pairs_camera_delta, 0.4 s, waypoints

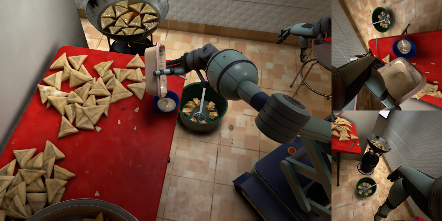R 469 -227 1115, 0 55 83, -56 -69 46, 96, tips 15 -12 123, 21 106 124, 4 106 125, -13 107 122. L -19 -134 1050, -96 15 24, -22 13 -97, 96, tips 18 19 121, 21 -110 122, 3 -104 125, -13 -105 122. Camera 988, 0 -55 -83

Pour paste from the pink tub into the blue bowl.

R: position x=+0 y=+0 z=+0 thumb thumb_x=+0 thumb_y=+0 thumb_z=+0 | L: position x=-19 y=+9 z=-1 rotation rx=+0.6 ry=+8.5 rz=-14.4 grip=-1 thumb thumb_x=-1 thumb_y=-40 thumb_z=+7 index index_x=-1 index_y=+27 index_z=+6 middle middle_x=+1 middle_y=+18 middle_z=+0 ring ring_x=+0 ring_y=+4 ring_z=+1
